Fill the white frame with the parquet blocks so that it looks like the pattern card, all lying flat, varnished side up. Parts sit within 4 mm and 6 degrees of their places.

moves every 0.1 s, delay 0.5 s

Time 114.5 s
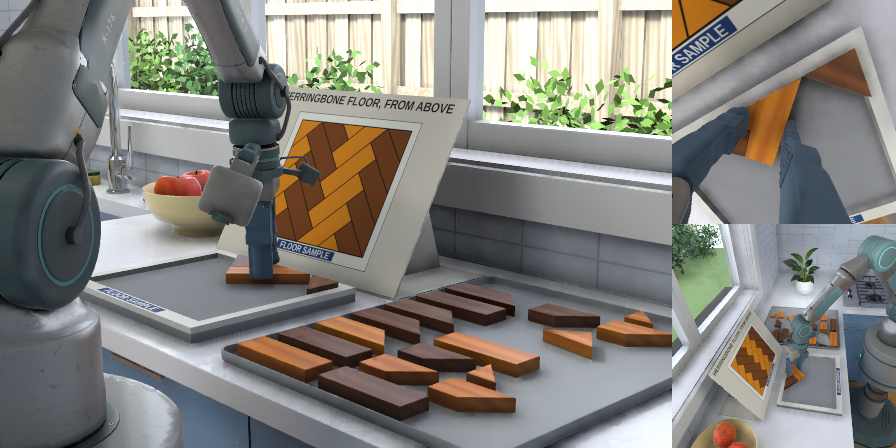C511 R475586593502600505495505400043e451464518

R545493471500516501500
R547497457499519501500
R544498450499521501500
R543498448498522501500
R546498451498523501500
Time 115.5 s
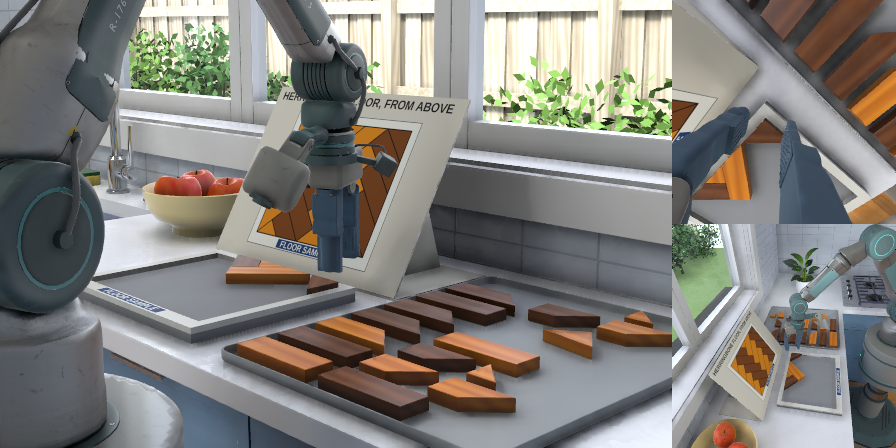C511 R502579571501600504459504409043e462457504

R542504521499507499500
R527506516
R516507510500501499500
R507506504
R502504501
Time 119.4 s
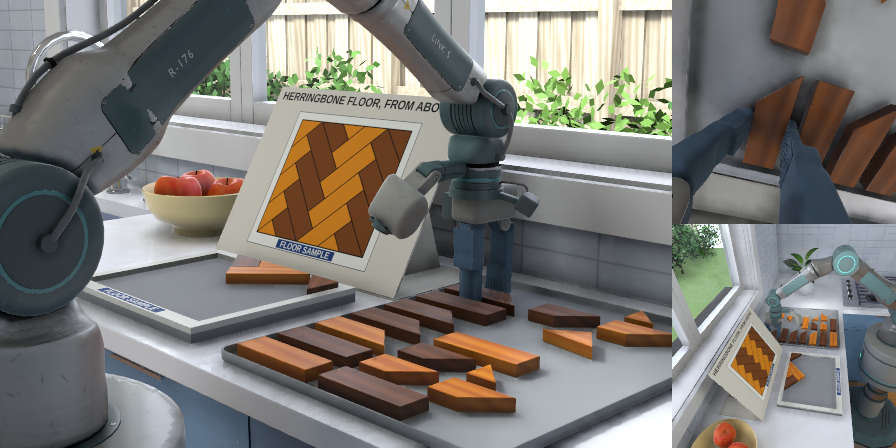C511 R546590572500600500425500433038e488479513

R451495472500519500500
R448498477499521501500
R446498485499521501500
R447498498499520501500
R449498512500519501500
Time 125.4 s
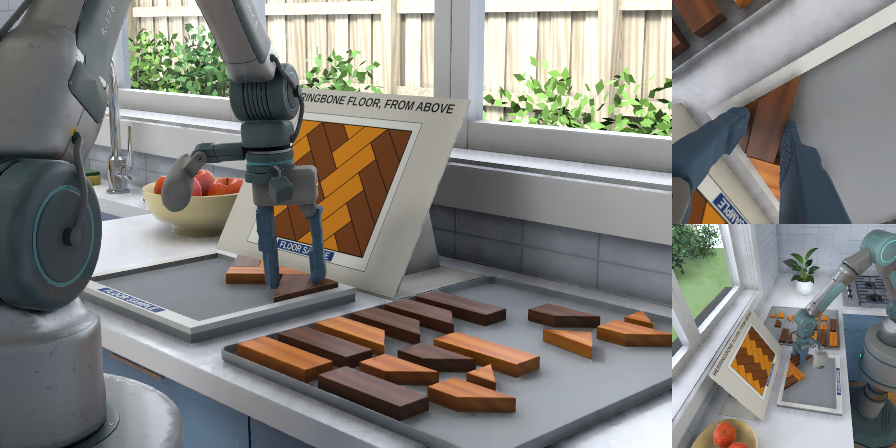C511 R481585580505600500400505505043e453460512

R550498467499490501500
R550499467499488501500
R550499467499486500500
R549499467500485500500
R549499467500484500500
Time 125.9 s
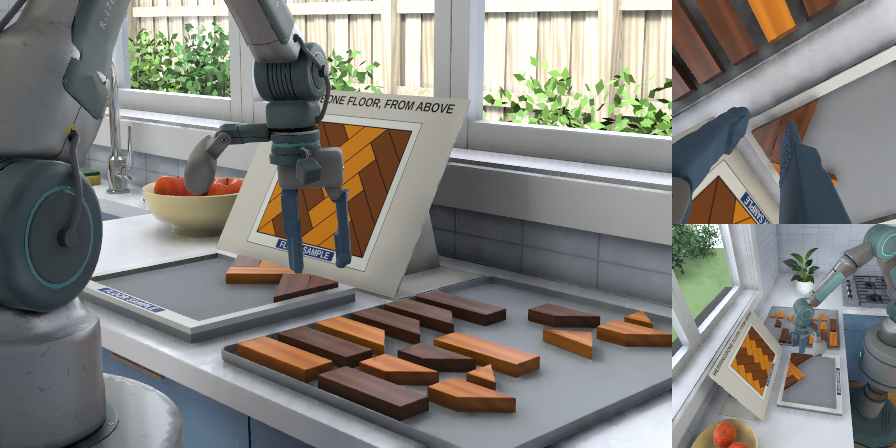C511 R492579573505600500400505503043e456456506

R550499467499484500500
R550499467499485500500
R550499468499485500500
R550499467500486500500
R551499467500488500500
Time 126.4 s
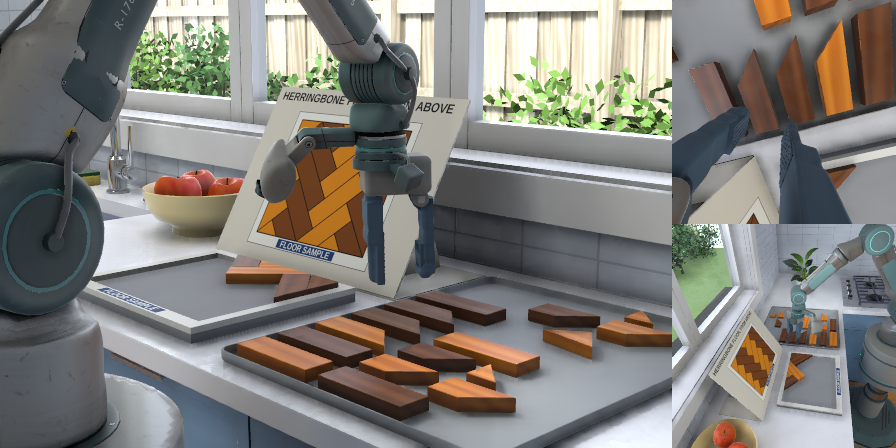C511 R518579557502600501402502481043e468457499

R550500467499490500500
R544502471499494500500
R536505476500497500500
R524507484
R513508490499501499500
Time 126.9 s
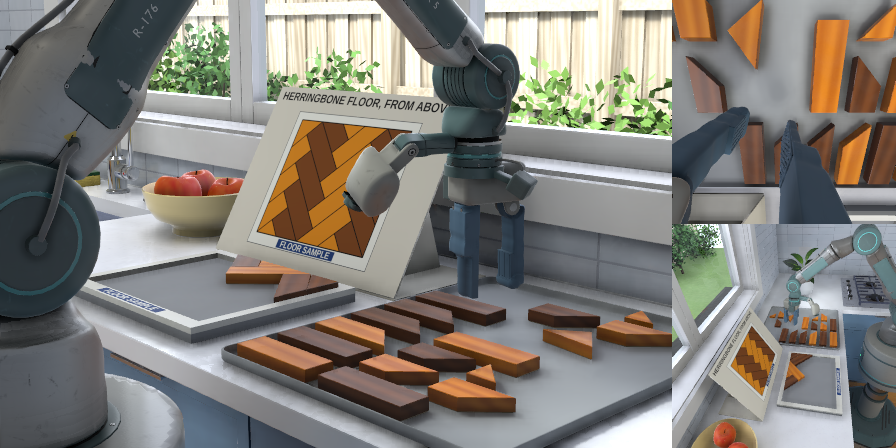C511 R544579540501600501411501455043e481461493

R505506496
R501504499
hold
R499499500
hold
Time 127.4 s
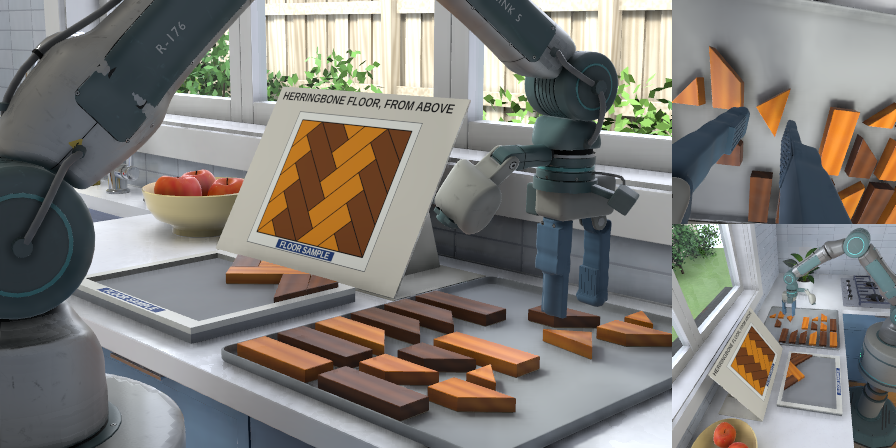C511 R566581527499600501416499446043e495468488

hold
hold
hold
R498499500
hold
hold
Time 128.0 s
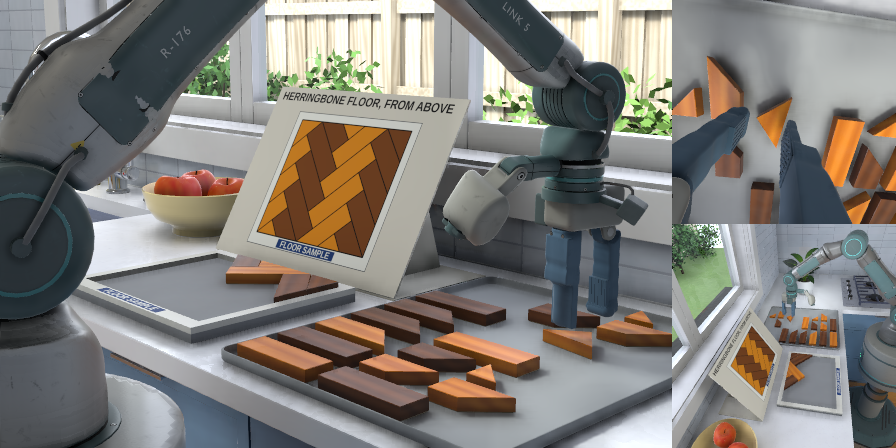C511 R567583526500600500415500447043e495469488

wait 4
R499504499
R499510499
R499514499
R499513499
R497508498
R496502498
R497500498
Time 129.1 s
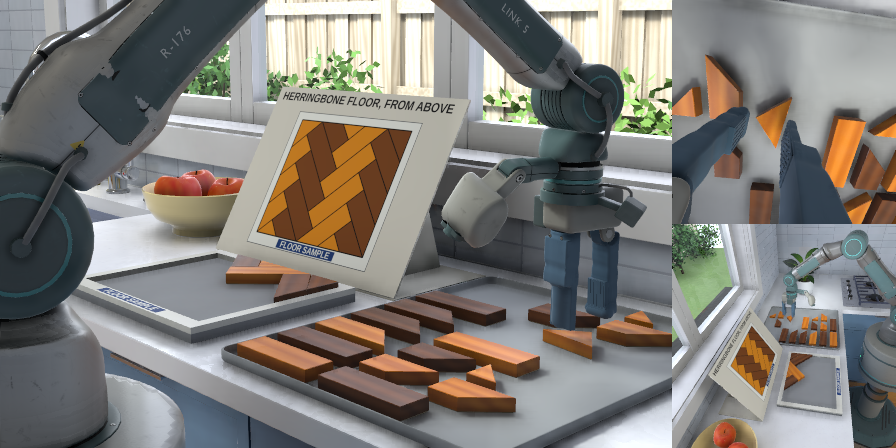C511 R566584526500600500415500447043e495469489

R499502499
hold
R499501500
hold
hold
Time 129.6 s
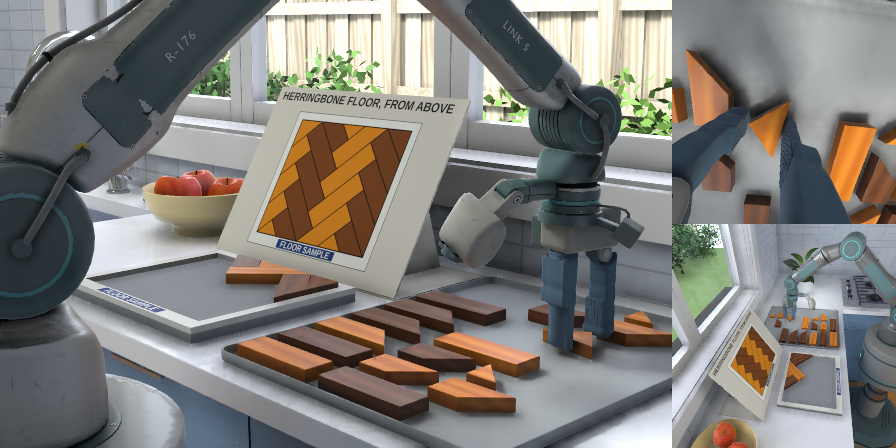C511 R566589526500600500415500447043e497471489

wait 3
R499498499501500499491
hold
R499499499500500500500
hold
hold
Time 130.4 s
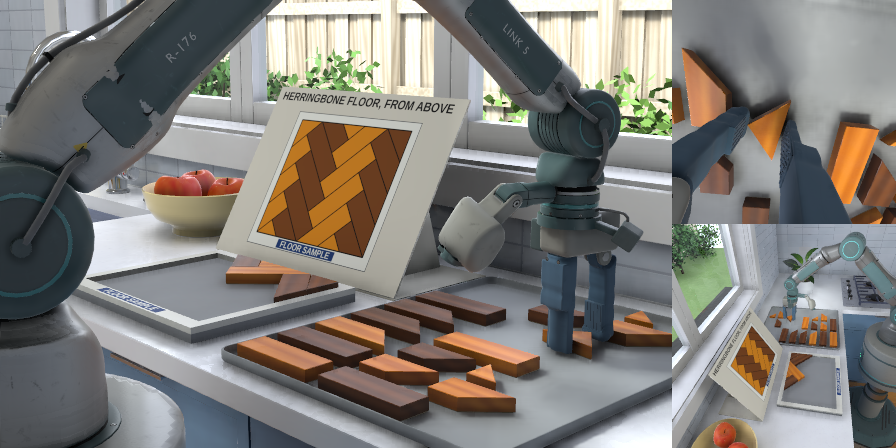C511 R566590526500600500415500447043e497471489

hold
R499494500
R499484500
R496476502
R489474504500499500500
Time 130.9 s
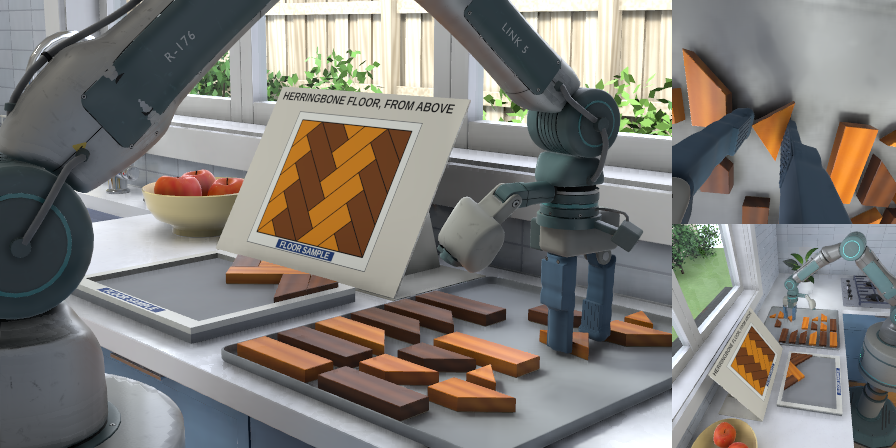C511 R566590526500600500415500447038e497471489

R476478511500496500500
R461485520500492500500
R449492527500490500500
R444496531500489500500
R443498533500488501500
R444498534500487501500
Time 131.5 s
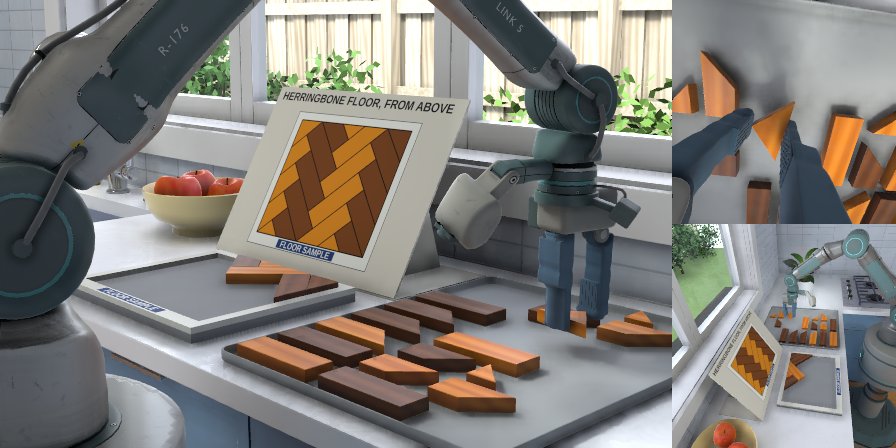C511 R563581527500600500416500446038e491466488

R445499535500486501500
R446498537501486501500
R446499538501486501500
R447499539500486501500
R448499541500486501500
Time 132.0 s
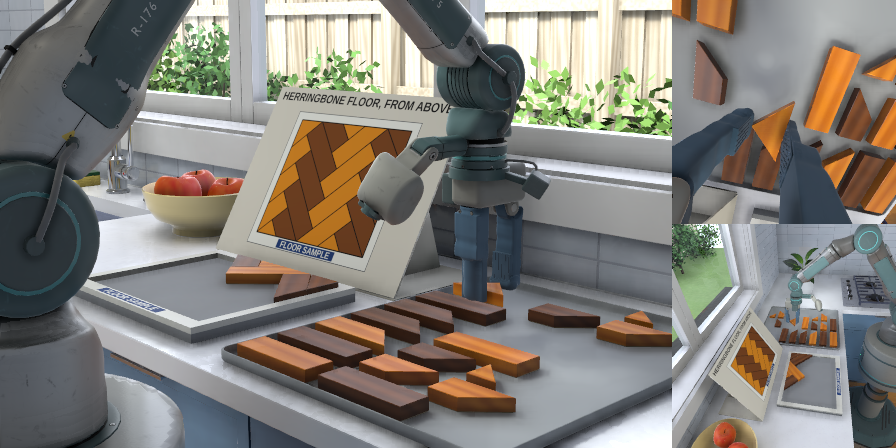C511 R540579540501600500426501433038e479459492

R450499542501485501500
R451498543501486501500
R452498544501486501500
R453499546501487501500
R454500546501487501500
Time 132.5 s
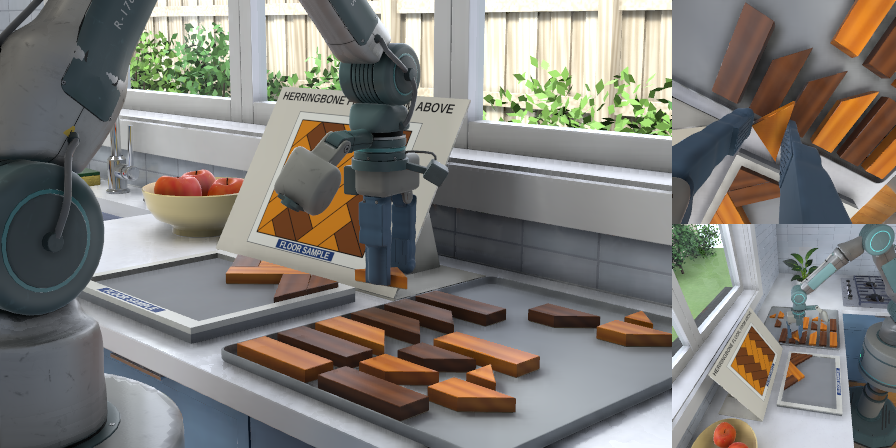C511 R509579562501600499447500415038e464457502

R455499547501488501500
R456498548501488501500
R457499549501489501500
R458499550501490500500
R462500547501492500500
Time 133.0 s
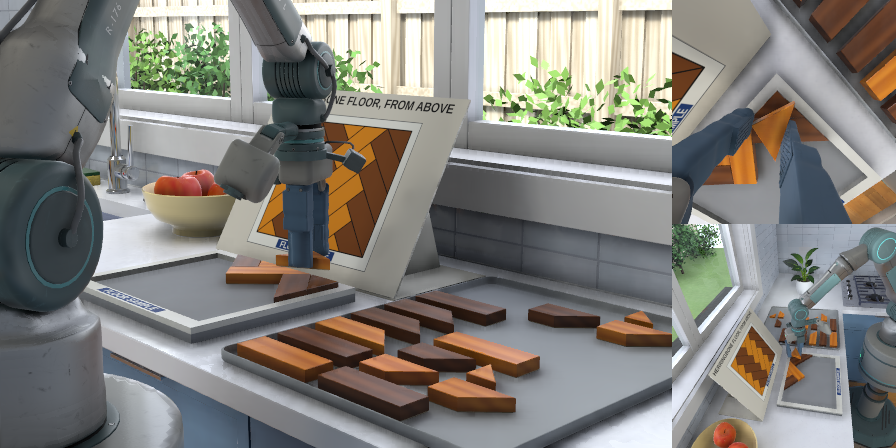C511 R485579585500600499469500405038e454461514

R468501541501493500500
R477504530501495501500
R485505520501497501500
R492505510
R496503504501499500500
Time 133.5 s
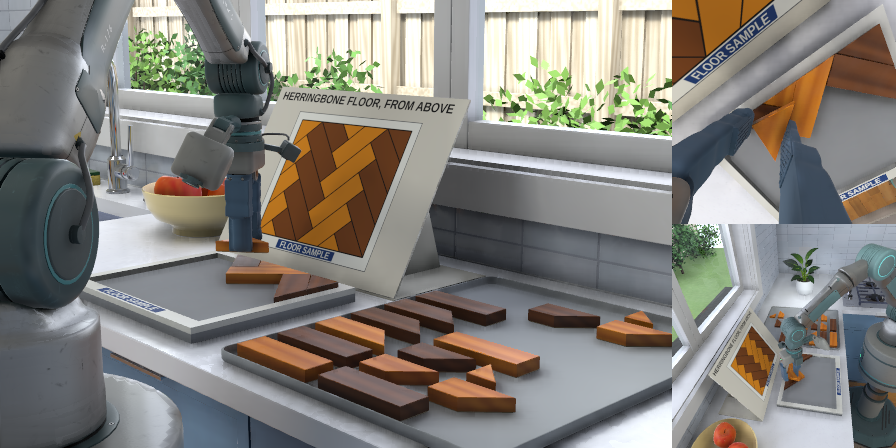C511 R462579610500600499488499401038e445473529

R499502500
R500500499
hold
hold
hold
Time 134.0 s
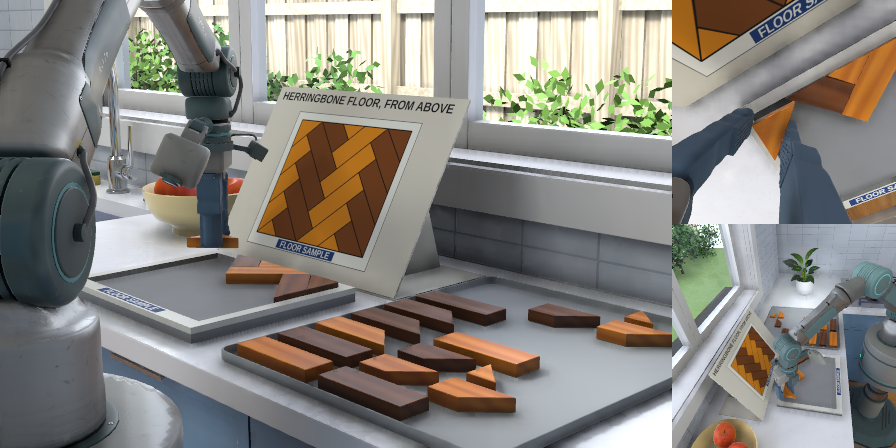C511 R453581622500600499494499400038e442480536

hold
hold
R500498497
hold
hold
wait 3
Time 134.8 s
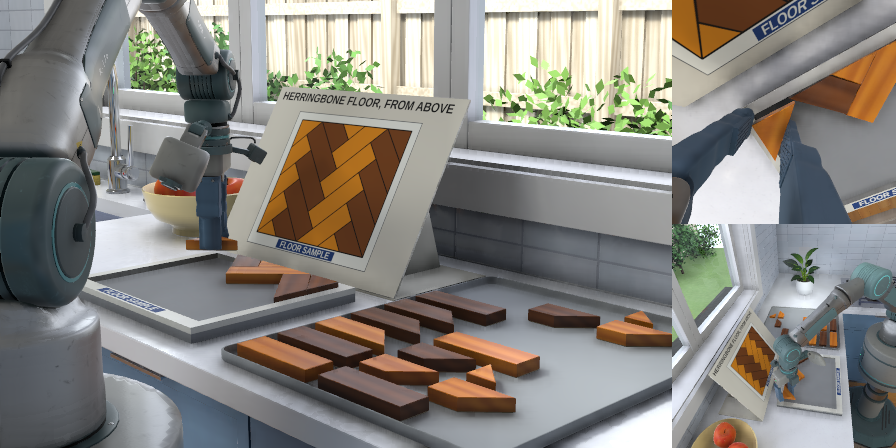C511 R453582623500600500495500400038e442480536

hold
R499501499
R499504499
R499508499500500499500
R500510499
R500508498
R500506498
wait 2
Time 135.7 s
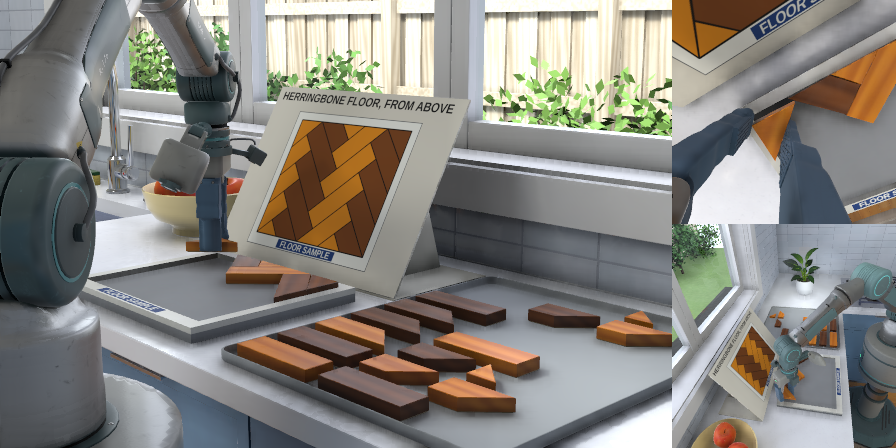C511 R453583622500600500495500400038e442481536

hold
hold
hold
hold
hold
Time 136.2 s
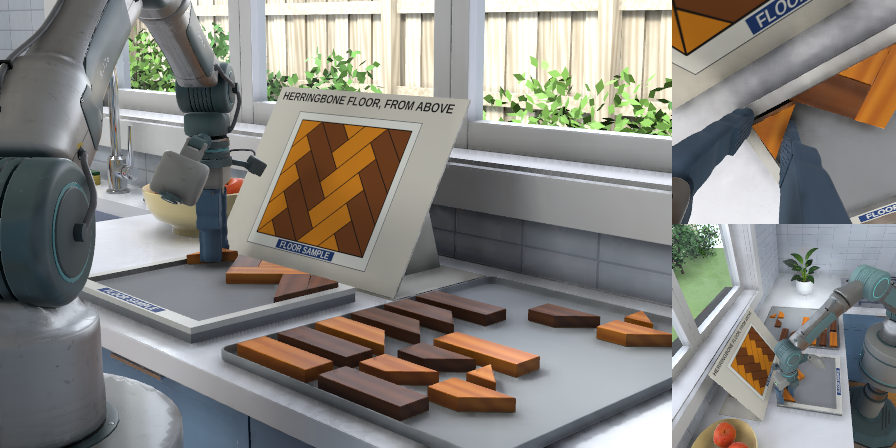C511 R453587623500600500495500400038e442482537

R499499499500499500510
R499499499500499500505
hold
R500499498
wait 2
R500497499502500500500
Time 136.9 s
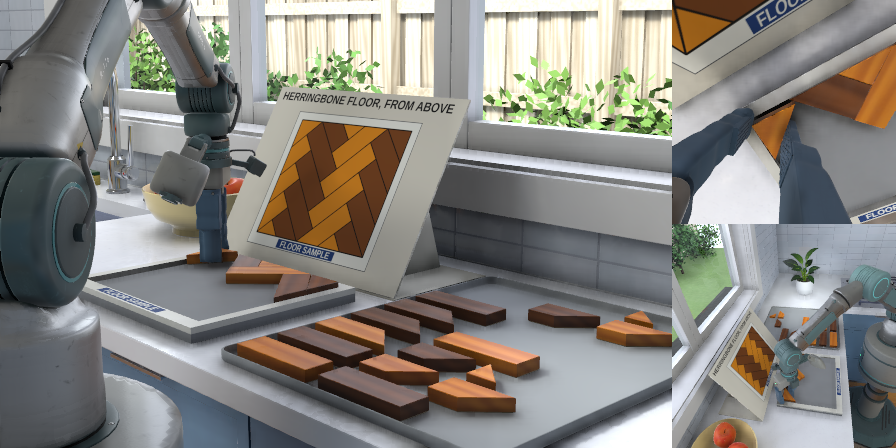C511 R453587623500600500496500400038e442482537

R499495499506500500500
R500494500506500500500
R500495502504500499500
R501498504
R500499503500500500500
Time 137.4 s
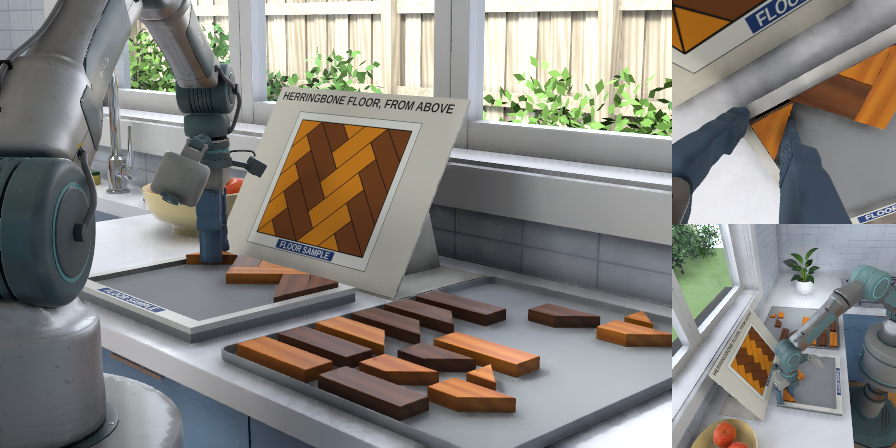C511 R453587622500600500496500400043e442482537

R500498501
hold
hold
hold
R500493498
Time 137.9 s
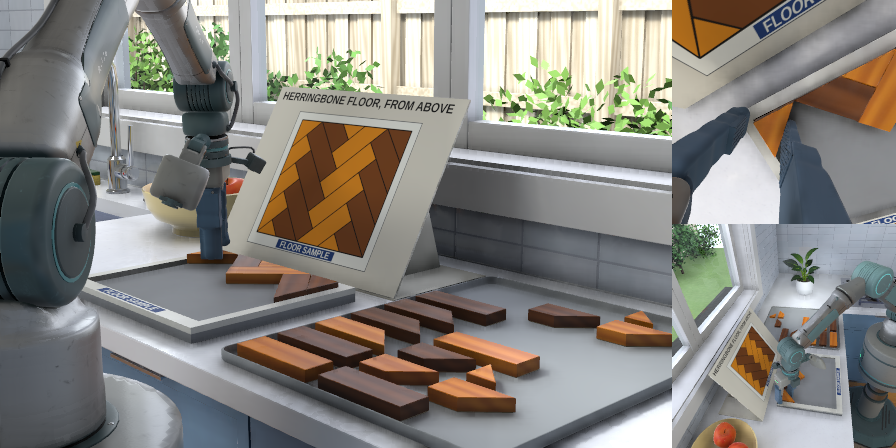C511 R454586624501600506496506400043e442480535

R500486496500501500500
R504481488500504500500
R508482478500508500500
R516487464500516501500
R521493453500525502500
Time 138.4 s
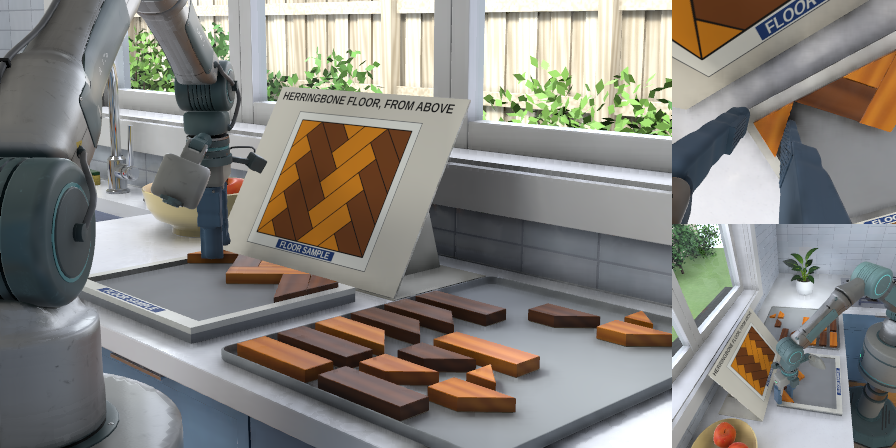C511 R454585624501600506496506400043e442480536

R525497445499533502500
R524498444499538502500
R524498445499541502500
R524498446498543502500
R523498447498545502500
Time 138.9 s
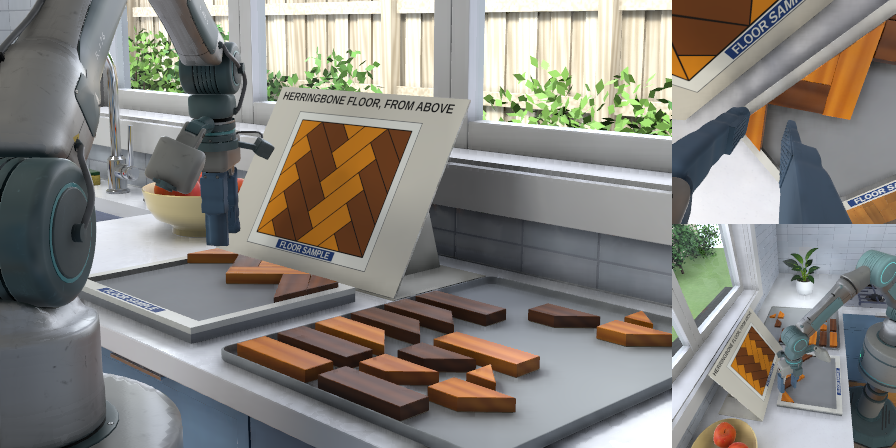C511 R458579614501600506479506402043e443472529

R522498449498546502500
R522498450499547502500
R522498451499547501500
R522499451499548501500
R521499451499549501500
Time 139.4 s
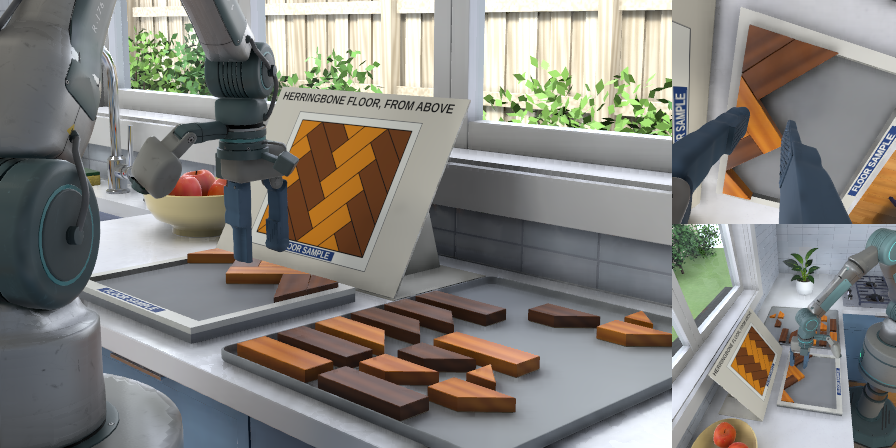C511 R471579586500600505420503440043e448458512

R521499451499550502500
R521498451499550501500
R522498451498550501500
R522498450498550501500
R522499450498551501500
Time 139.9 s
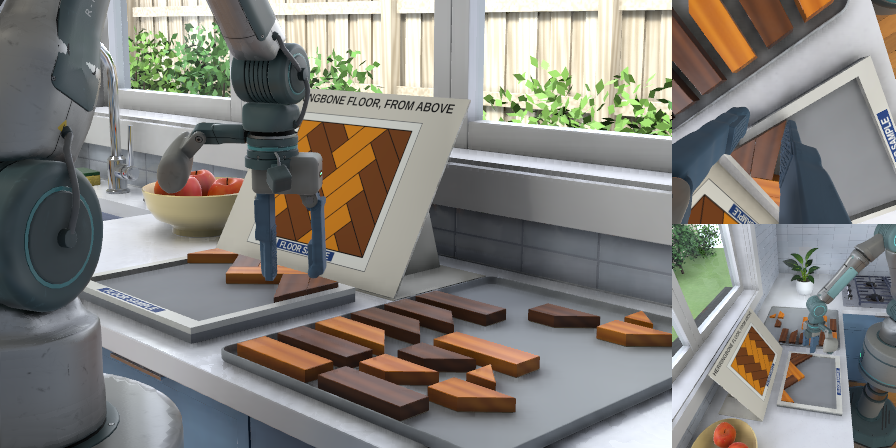C511 R484579559500600504404499530043e452450495

R523499449499552500500
R524499447498552500500
R524498445498551500500
R525499444498549500500
R525499444498546499500
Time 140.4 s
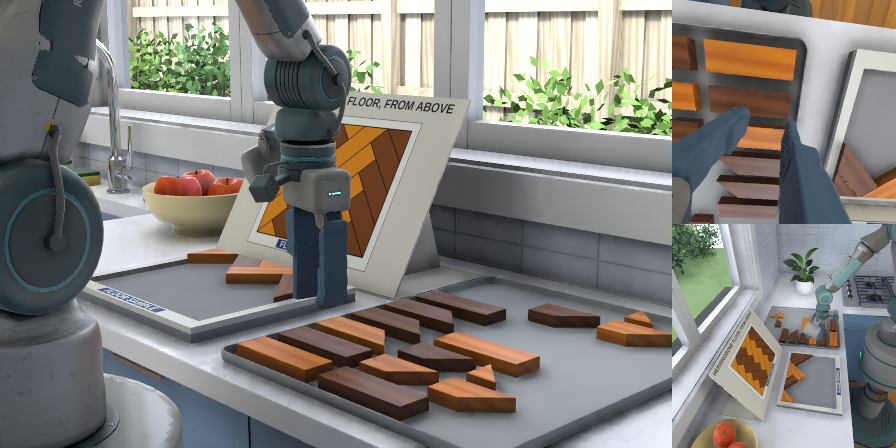C511 R494579536499600503456497590043e454446485

R523501450498539499500
R519504458498529500500
R513507472498517500500
R508508483498508499500
R503506492
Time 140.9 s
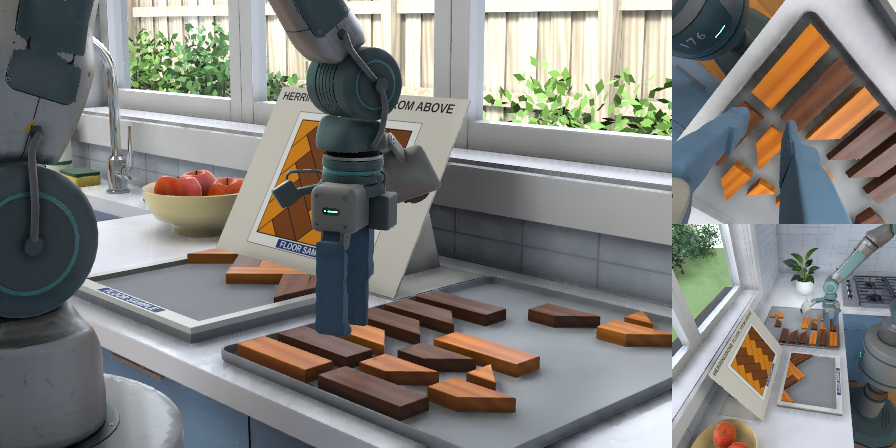C511 R508579506499600502551499586043e456444471

R501504497
hold
hold
hold
hold
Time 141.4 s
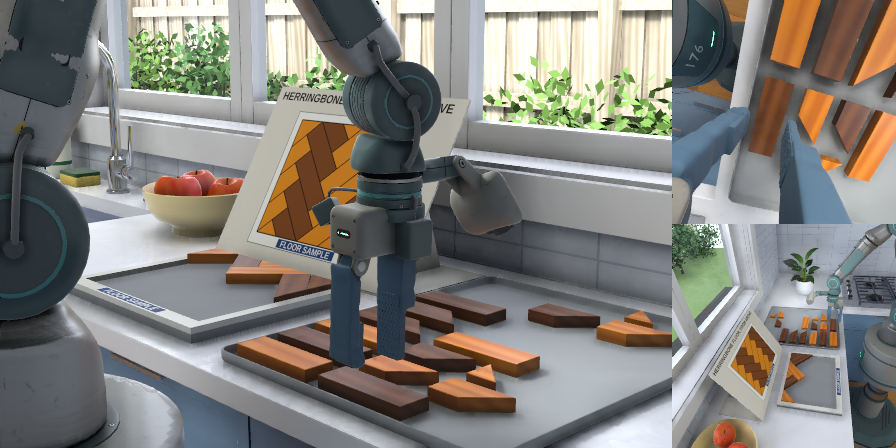C511 R514582493499600501575500566043e460444468

hold
R498499500
R498499501
hold
hold
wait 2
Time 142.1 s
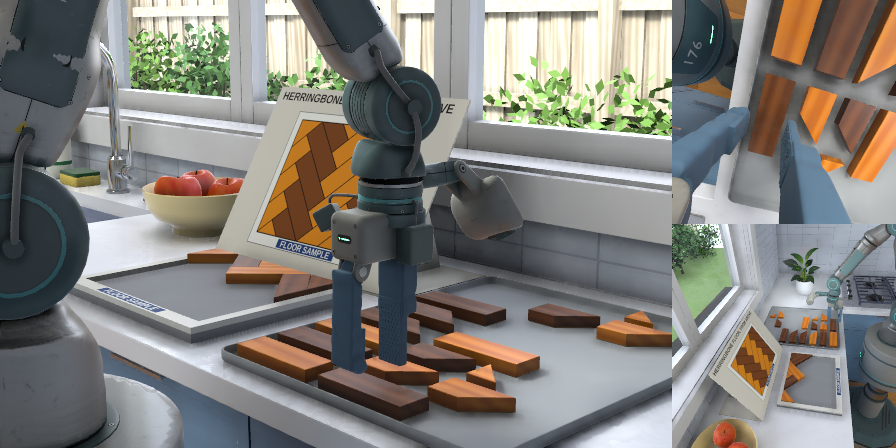C511 R514583493500600500574500567043e461444468

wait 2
R499506500
R499513499500500499500
R499517499
R499514500501500499500
R500508501
R501502501
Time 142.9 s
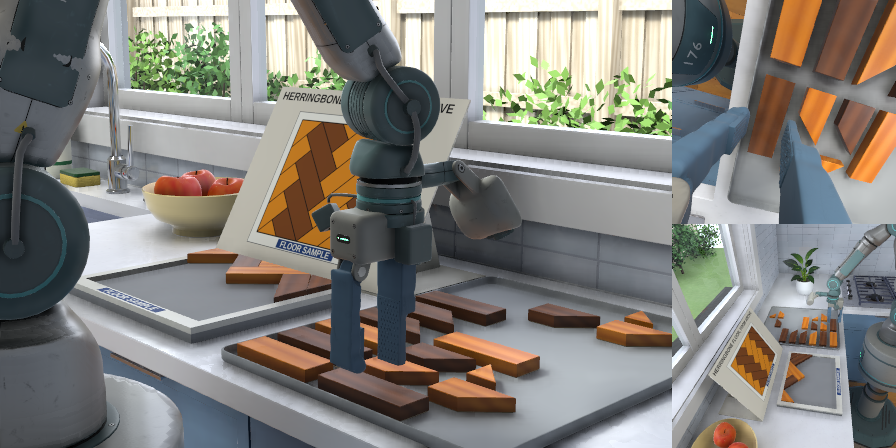C511 R514584493500600500574500567043e461445469

R501501501
R500502500
R499502500
hold
hold
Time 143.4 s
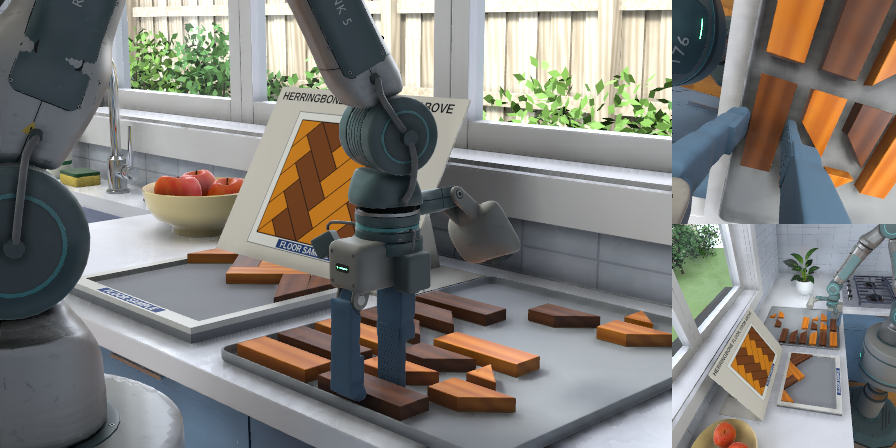C511 R514590493501600501574499567043e466447471

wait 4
R500499499500500500491
hold
hold
R499499500
R499494500
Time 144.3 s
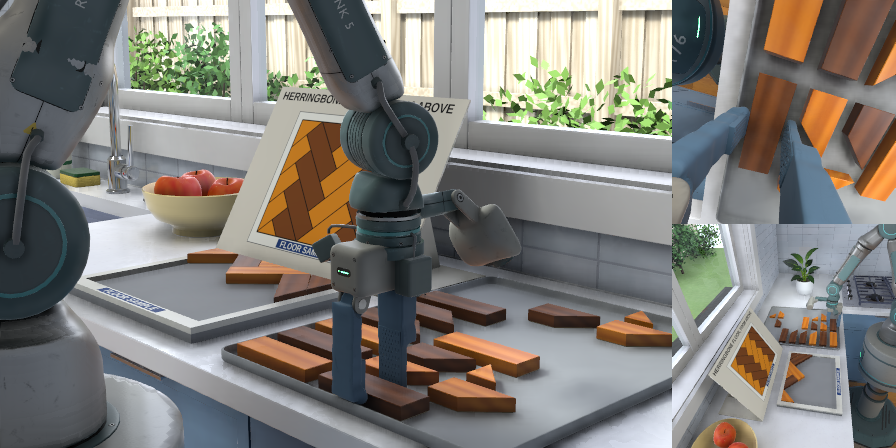C511 R515591494501600501574499567043e467447471

R499484500
R497476503500499500500
R494473508500496500500
R487477521499489500500
R478484536499480500500
R471492548500471500500
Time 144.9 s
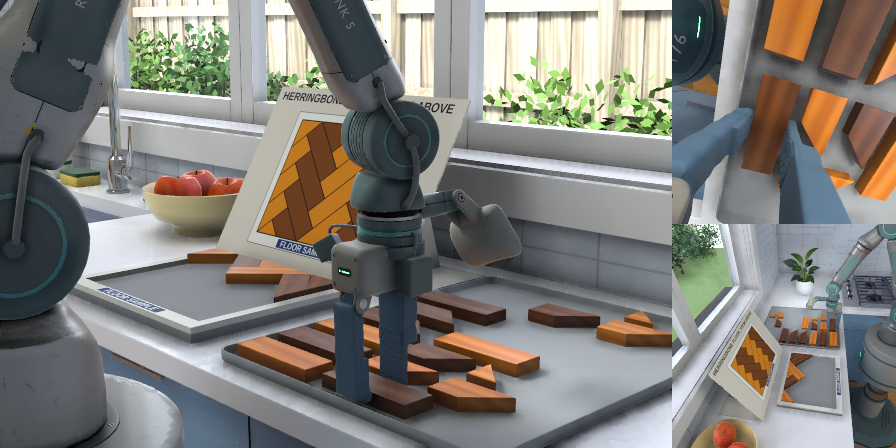C511 R515590493501600501574499567038e467447471

R467496553501466501500
R466498555501463501500
R466499556501461501500
R466500556501460501500
R466500555501460502500
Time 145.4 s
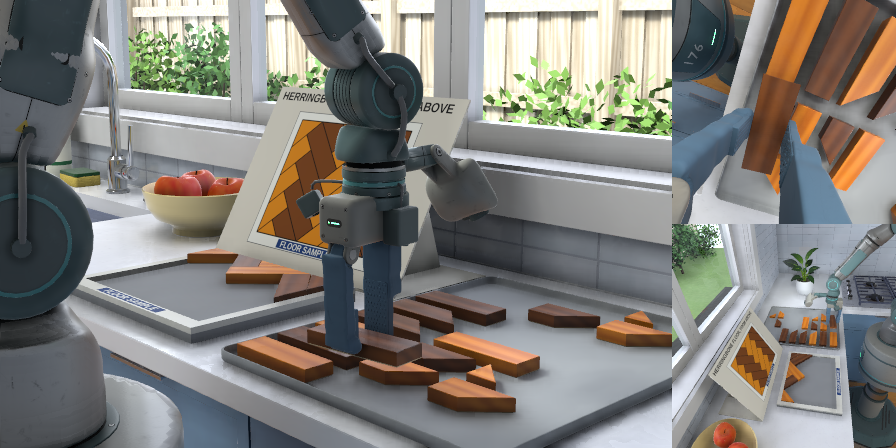C511 R508579504502600499559500581038e455443471

R466499555501461502500
R466499555501461502500
R466500555501462502500
R467500555501463501500
R467500554501464501500
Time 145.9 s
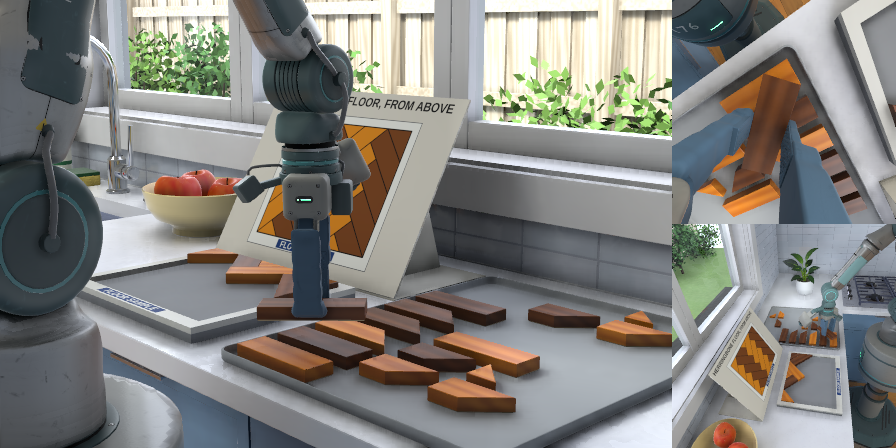C511 R493579530502600499502501600038e452445480

R467499554501465501500
R467499555501467502500
R467499555500468502500
R466500556500471501500
R466500556501474501500
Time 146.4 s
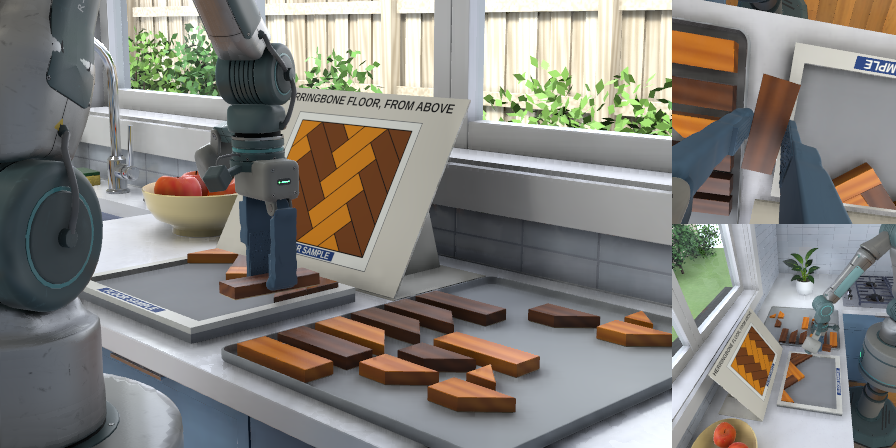C511 R474579561502600499433501575038e447451499

R469501551501478501500
R474502543501483501500
R480504533501489501500
R486505522501494501500
R493505511
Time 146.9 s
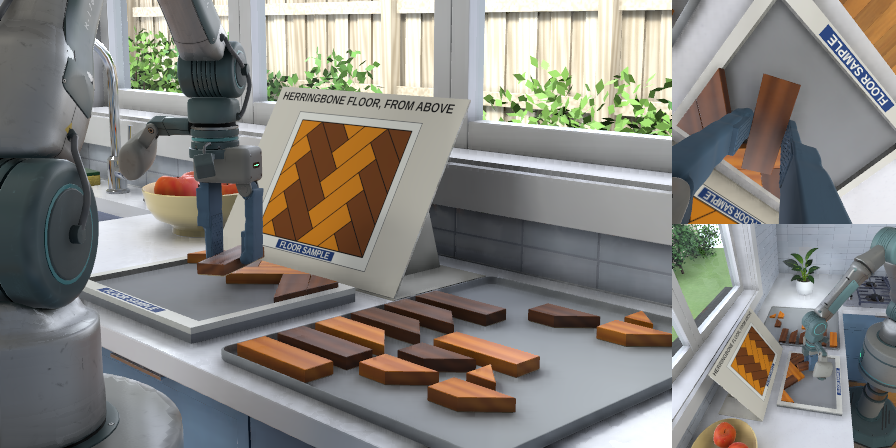C511 R459578587501600499405501532038e443458513

R497504504
R499502500501500500500
hold
hold
hold
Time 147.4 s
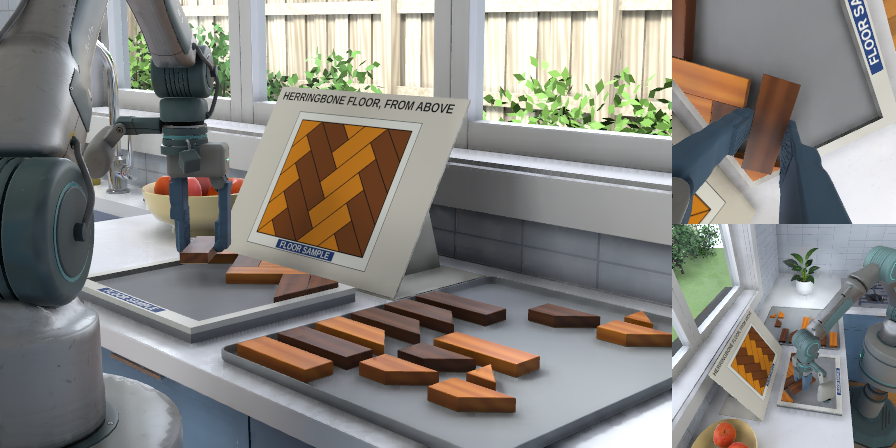C511 R447580607500600499400500505038e439469526

hold
hold
R500498498
hold
hold
R500498498
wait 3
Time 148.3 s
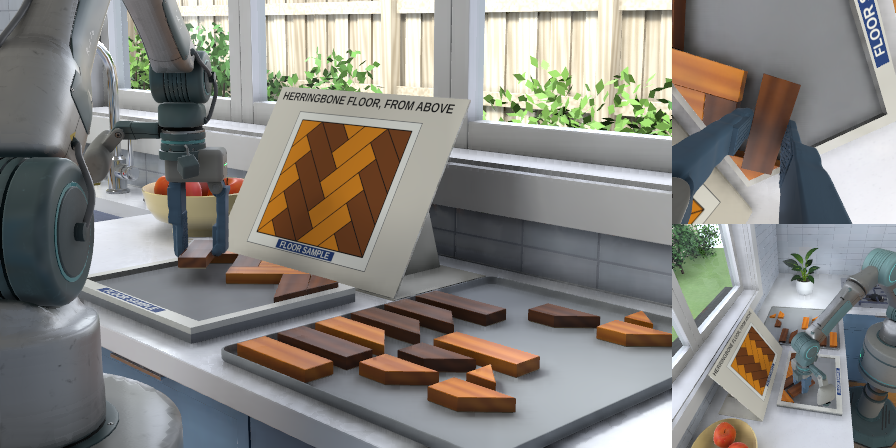C511 R446582609500600500400500505038e438470527

hold
hold
R499501498501500500500
R499504498
R499509499
R500512499
R500511499
R500506498
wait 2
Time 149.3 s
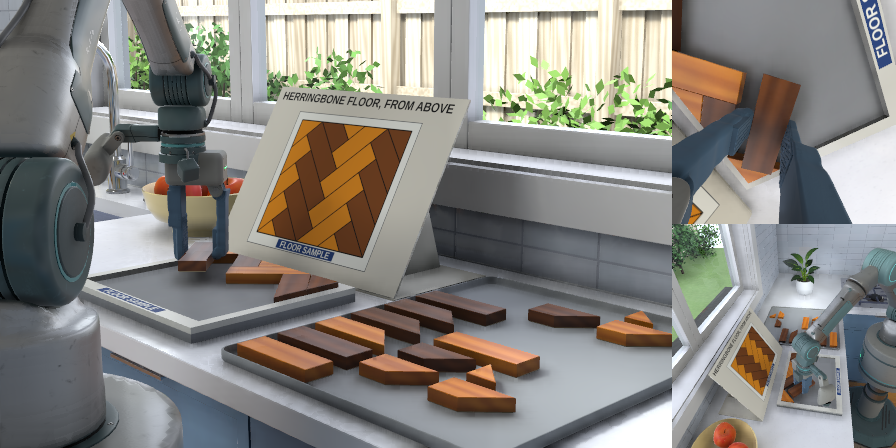C511 R446583608500600500400500505038e438470527

hold
hold
hold
hold
hold
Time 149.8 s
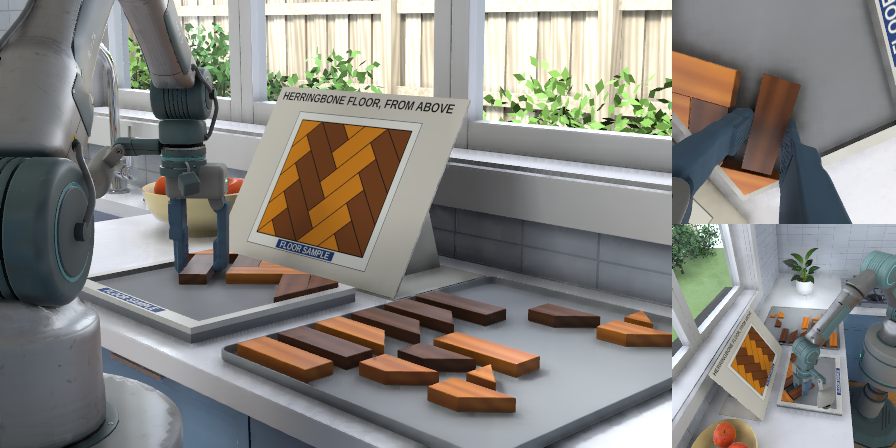C511 R446588608500600500400500505038e439471529

R500499499500500500510
R500499499500500500505
hold
R499498499
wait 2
R500496498500500498500
R500493498500500495500
R502491499500500495500
R508494501500500497500
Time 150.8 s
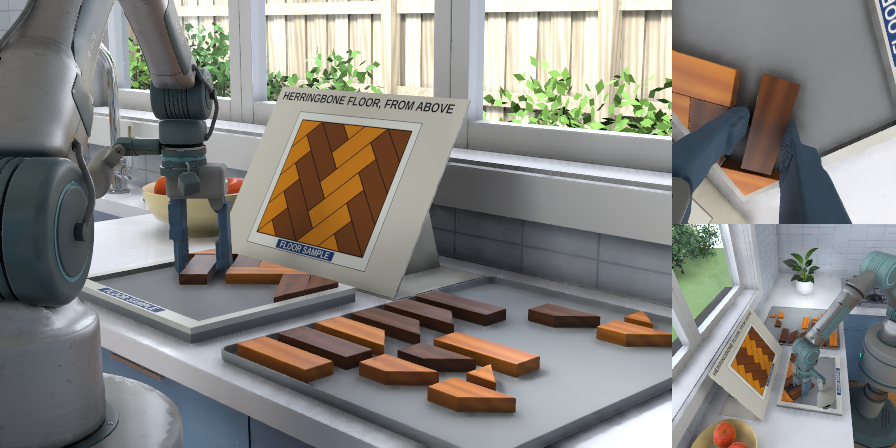C511 R446588608500600500400500505043e439472529

R514498501
R516500501
R513499501
R507498500
R503498499
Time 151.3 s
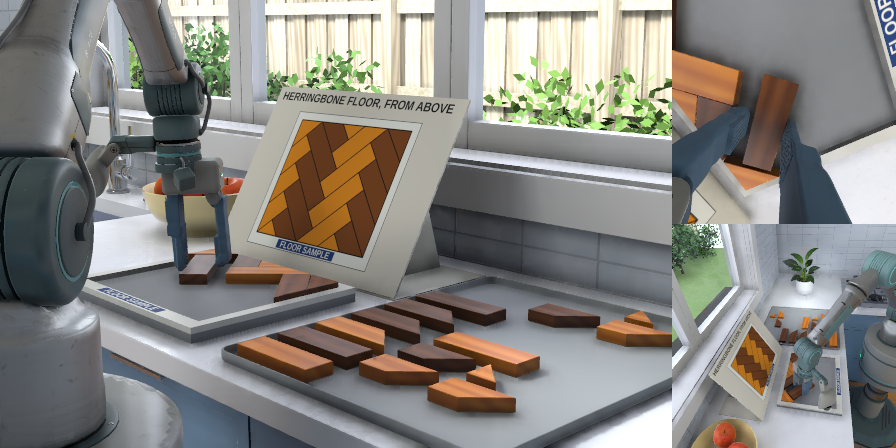C511 R447585609505600500400505505043e438471528

hold
hold
hold
R499492499
R499486498
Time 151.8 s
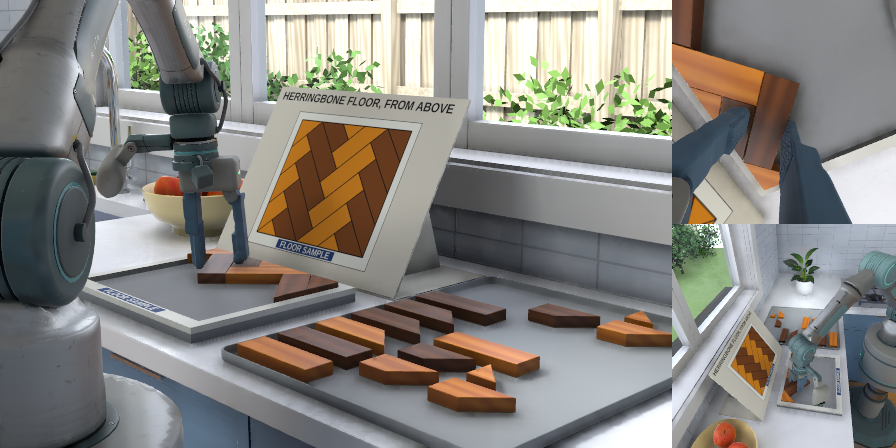C511 R453586610505600500400505505043e440472529

R504482491501502500500
R511483481501505500500
R521487467501511500500
R528493457501516500500
R534497449500521501500
R536498447500523501500
